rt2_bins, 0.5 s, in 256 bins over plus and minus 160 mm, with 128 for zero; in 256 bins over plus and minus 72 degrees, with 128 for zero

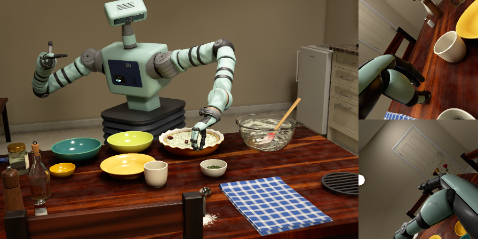R 469 -73 1167, -3 98 17, 100 3 1, 81, tips 13 -10 103, 18 89 104, 3 90 105. L 471 611 881, 24 3 -97, -97 9 -24, 18, tips 13 -24 104, 17 -55 105, 4 -55 105. Camera 1725 1348 1405, -81 -52 -28, -54 84 -3

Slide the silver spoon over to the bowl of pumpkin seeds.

0 128 128 128 128 128 128 0 128 128 128 128 128 128 128 128 128 196 187 111 124 121 165 197 128 128 128 128 128 128 128 128 128
